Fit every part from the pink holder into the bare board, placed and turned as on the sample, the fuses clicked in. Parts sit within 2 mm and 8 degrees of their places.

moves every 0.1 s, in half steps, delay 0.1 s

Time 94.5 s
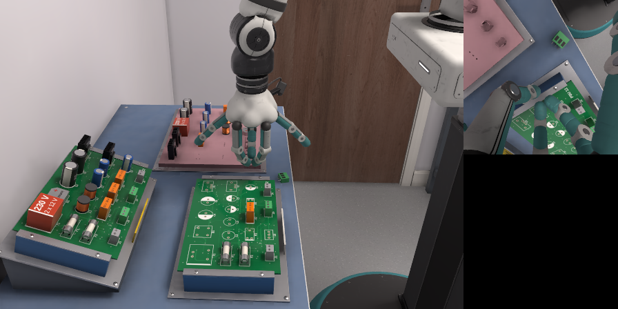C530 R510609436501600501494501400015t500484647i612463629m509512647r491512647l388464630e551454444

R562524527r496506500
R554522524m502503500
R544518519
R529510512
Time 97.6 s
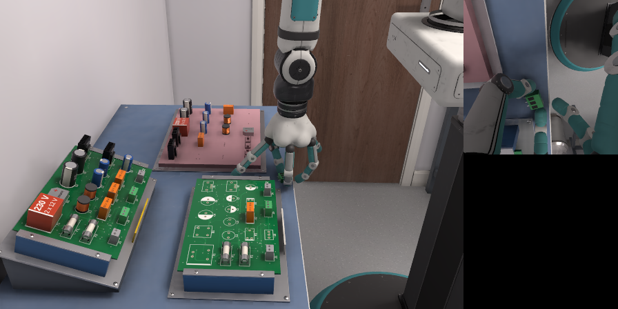C530 R529625445500600500549500413030t500477647i612463629m513519647r487519647l388464629e543462447

Rt500505500m497496500r503496500
Rt500502499m499499499r501499499
Rt500505498i498501503m497496498r503496498l502501502
Rt500508495i495502504m496494496r505493495l506502505
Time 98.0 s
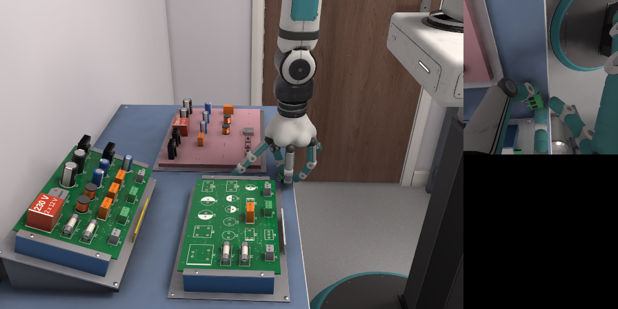C530 R529625445500600500549500413022t500481647i612463629m511515646r489517647l388464630e543462447

Rt500509496i494502505r505492496
Ri494502505m497496498l506502505
Ri494502505r504491496l506502505
Rt500506497i494502505l506502505
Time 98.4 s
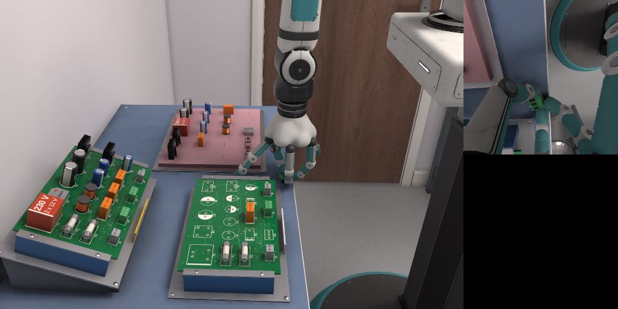C530 R529625445500600500549500413016t500484645i606465635m507510643r490517646l394466635e543462447

Ri494502504m499499499r504489495l506502504
R501496502i494502504l506502504
R501494502i494502504l507502504
R500488504t500507496i493502504l507502504
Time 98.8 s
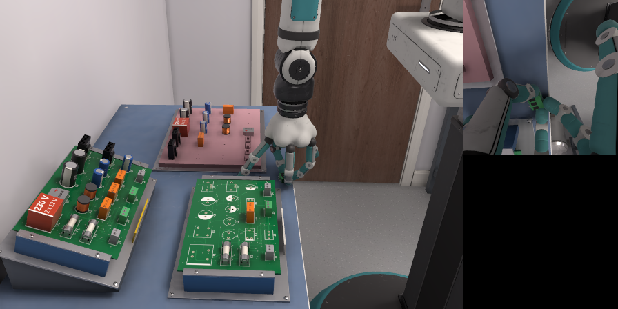C530 R529625445500600500549500413015t500483646i599468640m507509643r490516646l401468640e543461447

R497480510500502500500i493502504l506502503
R488476518500508500500l505502503
R477476528500516500500t500507497i495502502l504501502
R468482538498522501500
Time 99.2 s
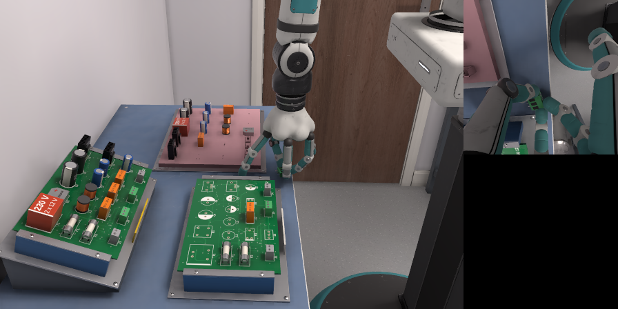C530 R527622447500600500546500411015t500483645i592470644m507509643r490516646l408470644e545459449

R464490544500524500500
R463496542500522500500
R468502538500520500500
R478506530501516502500
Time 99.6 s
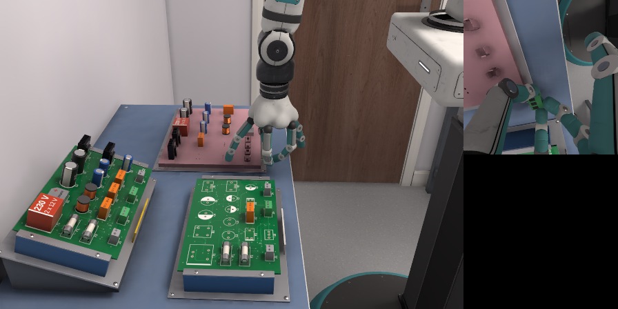C530 R519619455500600500531500405015t500483646i589471645m507509643r490516646l410471645e546458455

R487508520501510502500
R494508511500506500500m498500500r503489495l501500500
hold
hold
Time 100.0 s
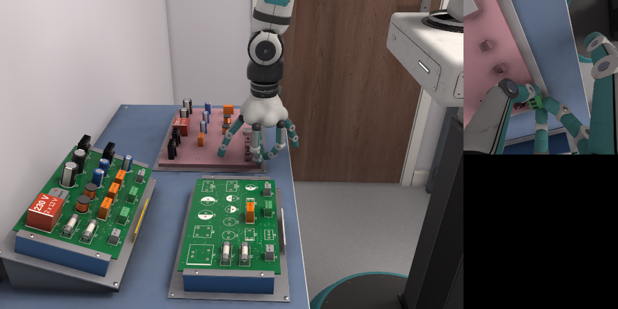C530 R515621460500600500522500402015t500483646i589471645m506509643r489516646l411471645e543461459

hold
R498496501
R496496501
R496498501
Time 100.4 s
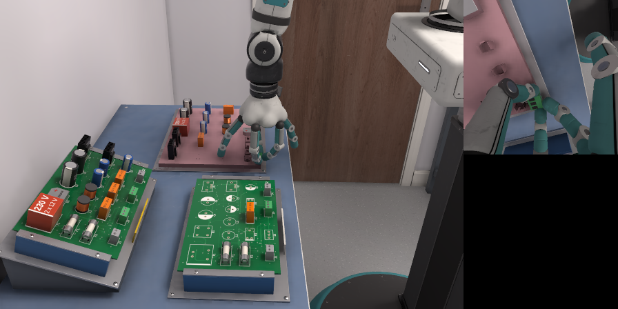C530 R515621460500600500522500402015t500483646i589471645m505509643r488516647l411471645e543460458

hold
R498496501
R496494501
R496494501
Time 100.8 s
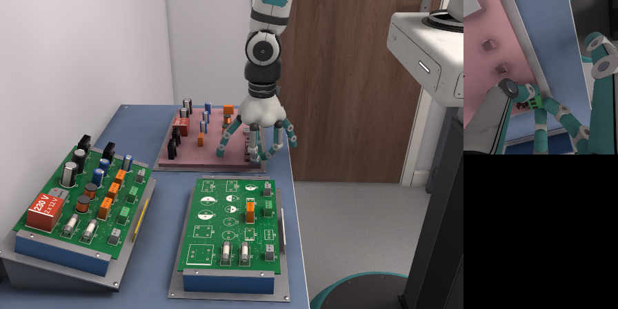C530 R514621460500600500522500403015t500483646i589471645m505509643r489516647l411471645e544460458

R496494501
R496492501
R494492502
R496494501
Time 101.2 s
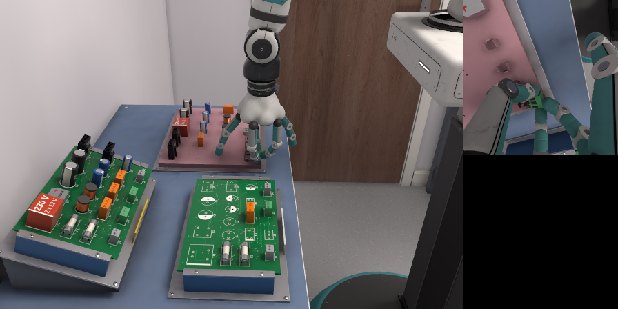C530 R514620460500600500522500403016t500483646i589471645m506510643r488516647l411471645e544460458

R496494501
hold
hold
Rt500506497r506489494
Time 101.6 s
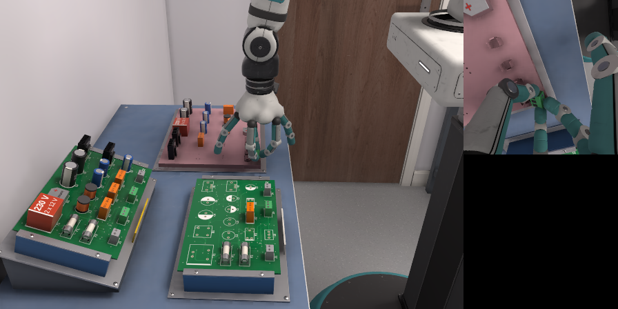C530 R513619460501600500522500403016t500483646i589471645m507510643r488516647l411471645e544459458

hold
hold
R502498499
R502498495
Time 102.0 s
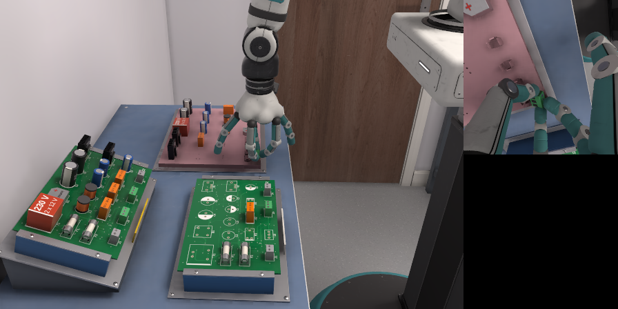C530 R513619460500600500522500403016t500483646i589471645m507510643r488516647l411471645e544459458

R501500491
R500502489
R500504494
R499504498t499506497m499498499
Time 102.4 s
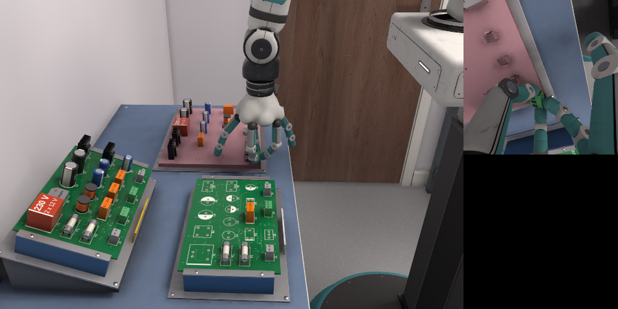C530 R513620458500600500522500403016t500483646i589471645m506510643r488516647l411471645e544460457

R504504500
R507504502
R509504501
R510502503
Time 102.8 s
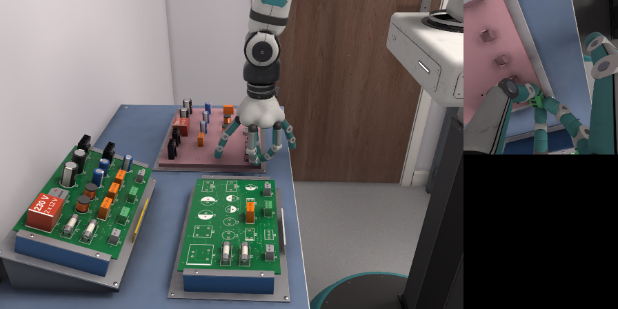C530 R514621457500600500522500403015t500483646i589471645m506508643r489515647l411471645e543460457

R510502503
R509502501
hold
R503502501
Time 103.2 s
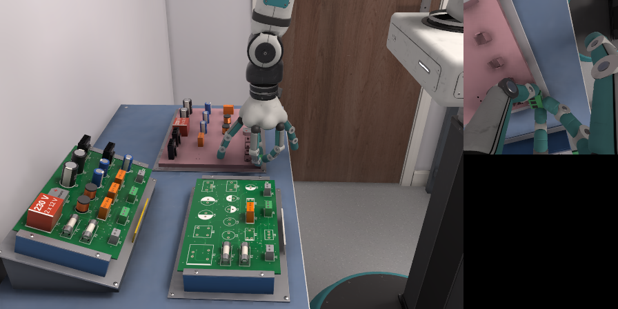C530 R515621457500600500522500403015t500483646i589471645m506508643r489515646l411471645e543461457

hold
hold
Rt499505498r505493496
Rt500502499r502498499
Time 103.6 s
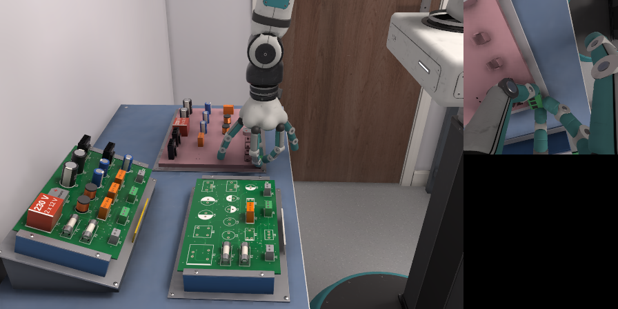C530 R515622457500600500522500403015t500482646i589471645m506508643r489516647l411471645e543461457

Rt500499500m500501500r499500500
Rm501501500r499500500
Rt500499500m501501500r499500500
Rm501502500r499501499
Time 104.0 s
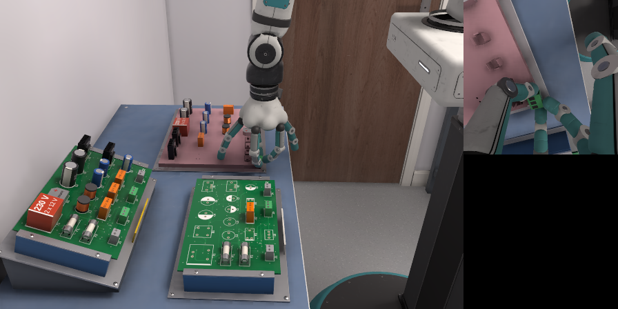C530 R515622457500600500522500403019t500481647i589471645m507509643r488517647l411471645e543461457

Rt500497500i502499499m502504501r498502500l498500499
Rt500493500i509497495m506508502r496506500l491497495
Ri513496493m506509503r497504500l484495491
Rt500496500i517494489m506508503l484495490
Ri514496491l488496492
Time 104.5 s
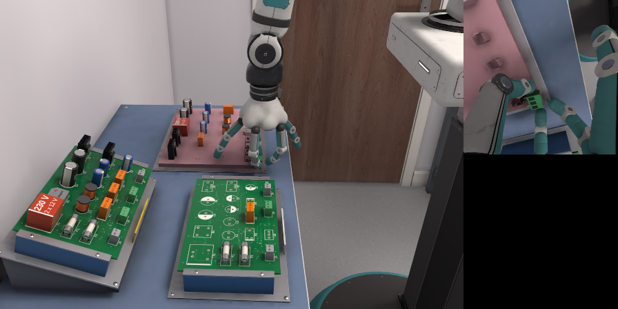C530 R515622457500600500522500403033t500474647i601467638m513518645r485521647l397467637e543461457

Ri511496492m502503501l491497493
Ri506498495l494498495
Ri503499497l496499497
hold
Ri503499497
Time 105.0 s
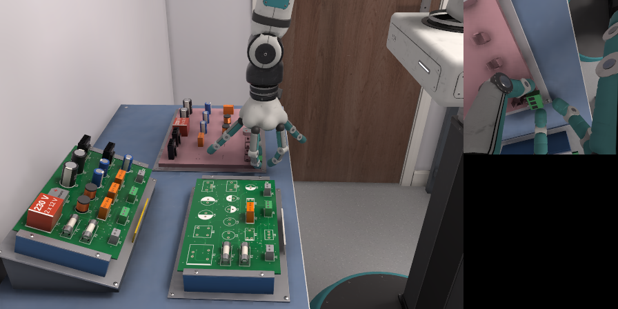C530 R515622457500600500522500403036t500474647i610464631m515521646r484521646l389464631e543461457

R503496501l498499498
hold
R501496502500502500500
R499496503499514503500l500500499
R499494503498526507500
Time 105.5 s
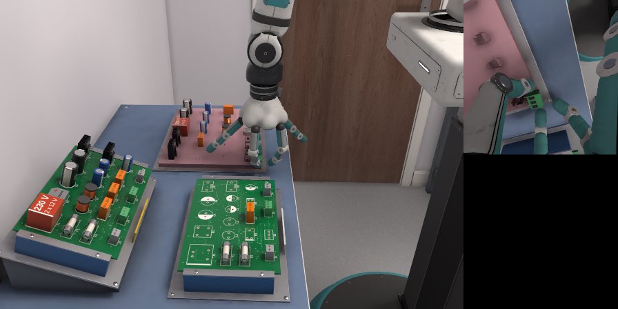C530 R515621458499600499518500402036t500474647i612464630m515521646r484521646l387463629e543460457

R499496503497532508500
R498498501497534508500
R498498501497536510500l500500501
R498498501497536510500
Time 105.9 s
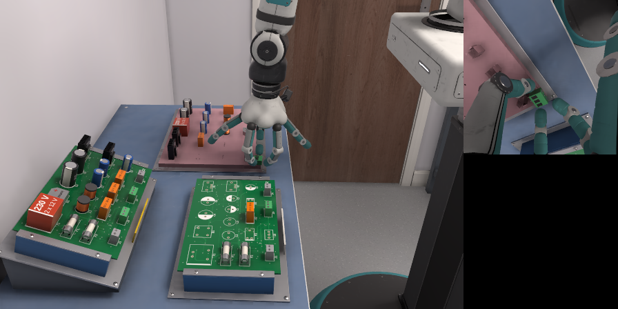C530 R514621458494600499496498400036t500474647i612464630m515521646r484521646l388463629e544460458

R498498501499534509500l500500501
R498498501499534509500
R498498501499534509500
R498498501498530507500l499500499
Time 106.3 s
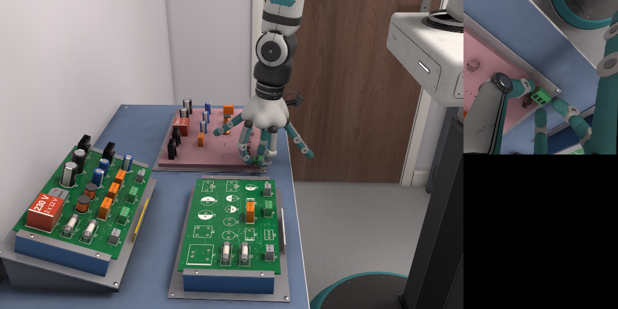C530 R513620457486599501467496406036t500474647i612464630m515521646r484521646l388464630e545459456

R500502500500518504500
R501504502
hold
R503500501l498499498
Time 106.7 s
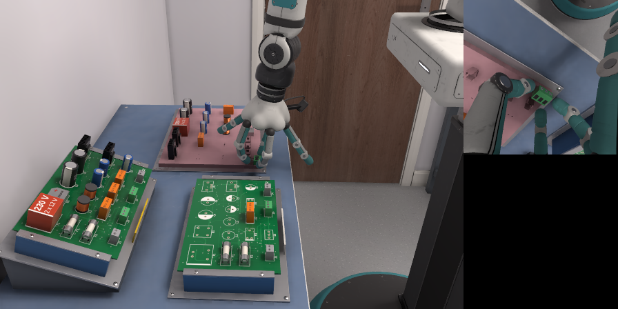C530 R513621458484599502459496409036t500474647i612464630m515521646r484521646l389464631e544460456

hold
hold
R501500502
Rt500502500i501500499m499499500r501499500
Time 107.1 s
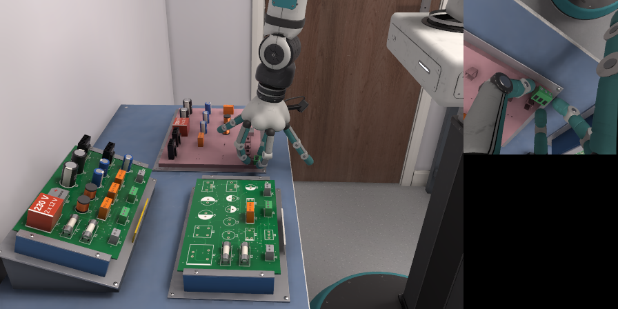C530 R513621457484599502460496409036t500474647i612464630m515521646r484521646l387463629e544460456

Rt500505500m497496500r503496500
Rt500505500
Rt500505500m497496500r503496500
Rt500505500m497496500r503496500
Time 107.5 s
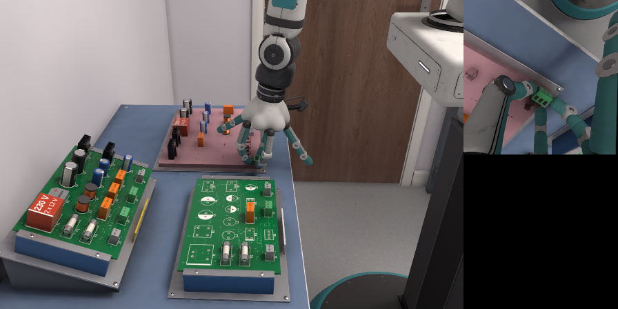C530 R513621458484599502460496409027t500479647i611464631m512517647r487518647l387463629e544460456

Rt500504500r503496500
Rt500502499m499498499r501498499l501500500
Rt500505496i500499500m497495496r502497497l503501502
Rt500509495i496501503m495492495r504495496l506502505
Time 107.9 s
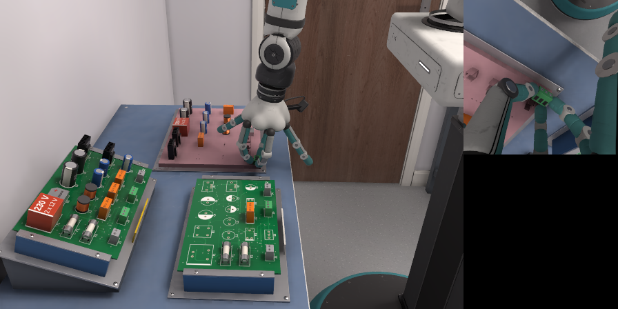C530 R513621458485599502460496409022t500481646i610464632m511516647r489515646l390464632e544460456

Ri494502505l506502505
R503498501t500507497i494502505m496494497r502497499l505502504
Rt500505497i494502505m497495497r501499499l503501502
Rt500504498i494502505m497494497l501501501
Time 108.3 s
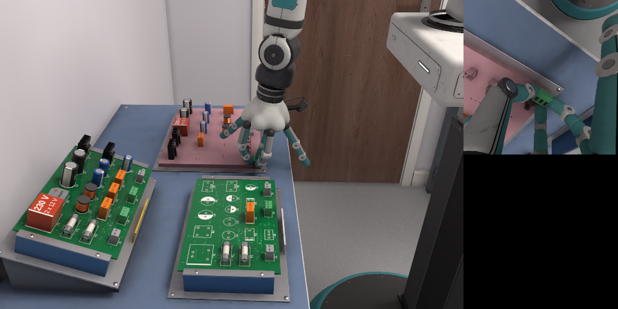C530 R513621457484599502460496409020t500483646i604466637m511516646r490514645l400467640e544460456

hold
Rl499500499
hold
R503496501
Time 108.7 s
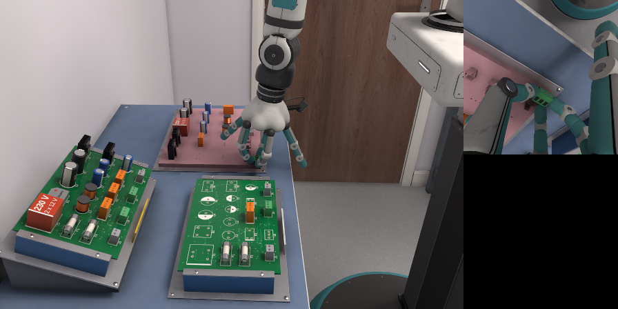C530 R513621457484599502460496409020t500482646i600467640m511516646r490514645l401468641e544460456

R500494500r502500500l503501501
R500496500499500498500l504501502
Rl505501503
Rl506502503
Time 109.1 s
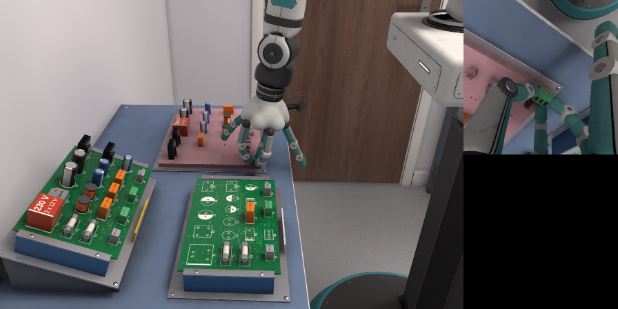C530 R512621457485599502460495409021t500482646i600467640m511516646r490514645l404469642e544460456

hold
hold
R502496499495500493500l503501501
R500496500490500487500
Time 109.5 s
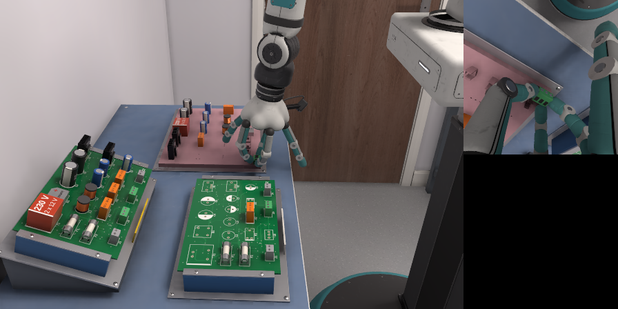C530 R513621457487599500460495409020t500482646i600467640m511516646r490514645l410471645e544460456

R498496501492500486500
R499498503499500486500
R501498502503500486500
R498498501505502490500
